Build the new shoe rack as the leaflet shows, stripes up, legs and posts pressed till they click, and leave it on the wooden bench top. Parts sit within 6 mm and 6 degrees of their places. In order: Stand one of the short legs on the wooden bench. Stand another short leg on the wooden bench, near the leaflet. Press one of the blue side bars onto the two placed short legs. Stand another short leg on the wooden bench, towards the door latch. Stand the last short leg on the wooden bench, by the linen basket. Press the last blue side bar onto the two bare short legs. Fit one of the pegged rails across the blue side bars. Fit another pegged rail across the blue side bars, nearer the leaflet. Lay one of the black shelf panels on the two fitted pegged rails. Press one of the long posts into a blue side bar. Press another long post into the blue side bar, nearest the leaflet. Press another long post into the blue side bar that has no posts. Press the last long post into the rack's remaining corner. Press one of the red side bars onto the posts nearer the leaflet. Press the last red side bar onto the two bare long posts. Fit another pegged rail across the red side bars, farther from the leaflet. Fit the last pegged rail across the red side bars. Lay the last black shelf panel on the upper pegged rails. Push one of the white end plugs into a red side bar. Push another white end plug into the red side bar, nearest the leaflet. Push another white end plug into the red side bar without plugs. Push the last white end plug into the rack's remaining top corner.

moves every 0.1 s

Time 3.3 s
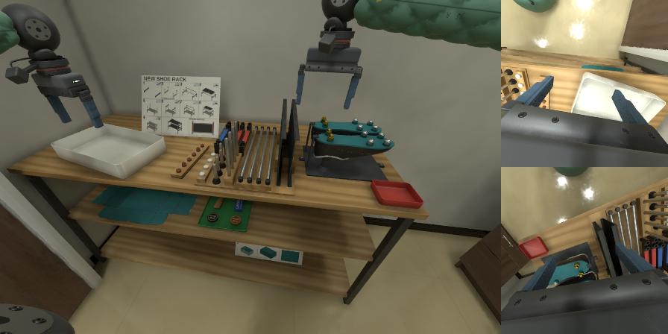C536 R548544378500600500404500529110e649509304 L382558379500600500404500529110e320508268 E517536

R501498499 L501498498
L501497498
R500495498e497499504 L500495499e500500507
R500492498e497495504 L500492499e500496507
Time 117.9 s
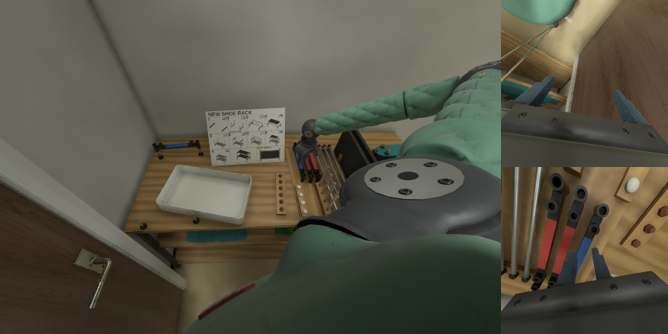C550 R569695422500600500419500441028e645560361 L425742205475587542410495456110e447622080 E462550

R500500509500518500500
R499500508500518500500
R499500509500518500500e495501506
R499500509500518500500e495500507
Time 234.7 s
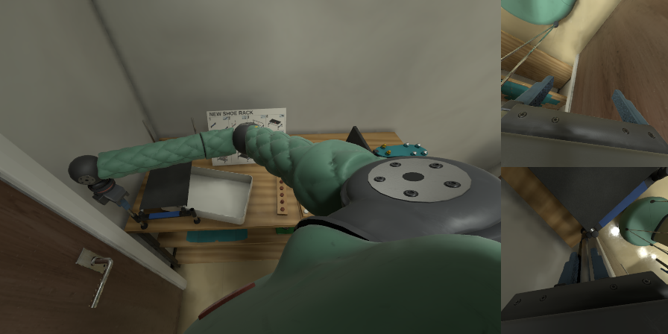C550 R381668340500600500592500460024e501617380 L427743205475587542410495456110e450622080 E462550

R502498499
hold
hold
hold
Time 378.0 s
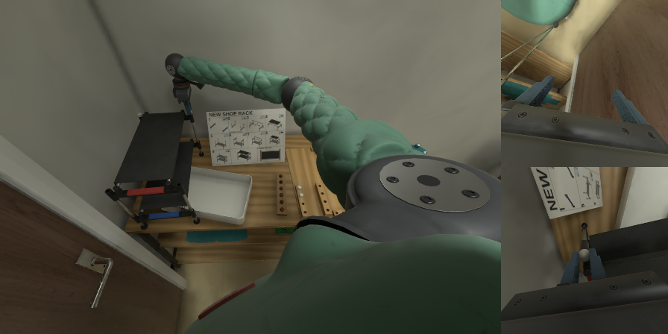C550 R427640453500600500511500401019e542588402 L426743205475587542410495456110e449622080 E462550

hold
hold
R501506499
R501503499500500500500
R501501499
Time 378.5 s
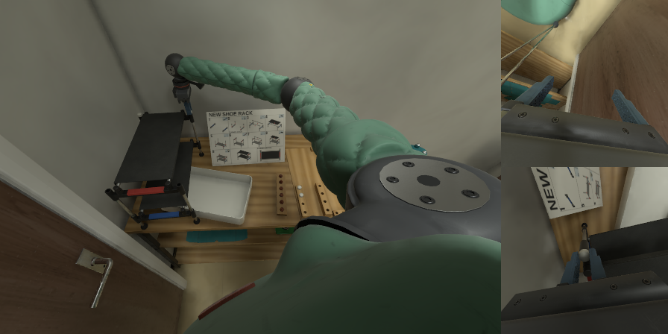C550 R427640453500600500511500401019e542588402 L426743205475587542410495456110e449622080 E462550

R501499499500500500512
R501498499
R501498498
hold
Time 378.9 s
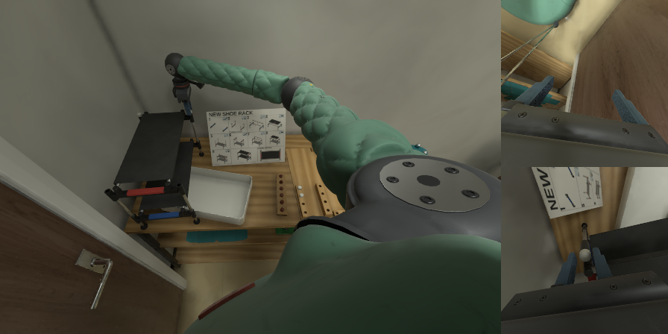C550 R427640452500600500511500401031e542587401 L426743204475587542410495456110e449622079 E462550

hold
hold
hold
hold
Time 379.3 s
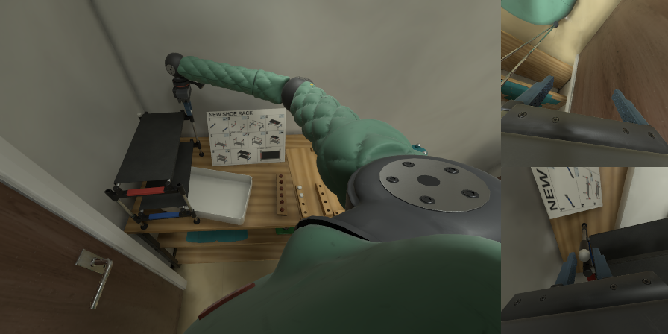C550 R427640452500600500511500401031e543587401 L426743204475587542410495456110e450622079 E462550

R501488499
R501478499
R505477497
R510483493500500500503
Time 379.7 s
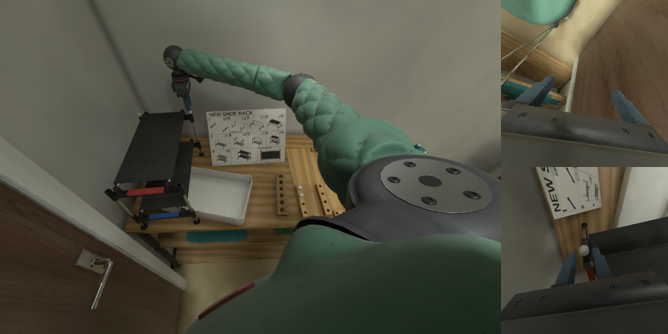C550 R429632452500600500511500401031e544585402 L426743204475587542410495456110e450622079 E462550

R519494489
R528506484500501501500
R537515480
R542518477499500501500e546506494
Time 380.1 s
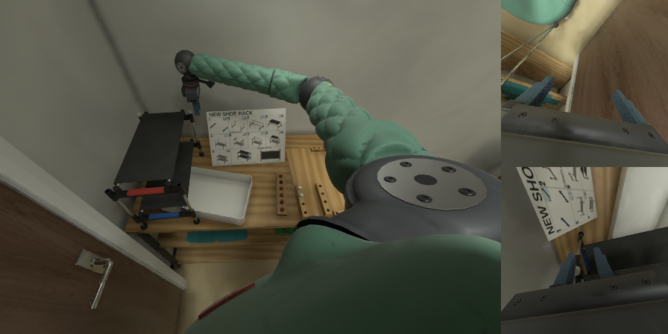C550 R442636444499600500510500401034e558587401 L426743204475587542410495456110e450622079 E462550

R544520475499500502500
R545520474
R545520474500501501500
R544520474
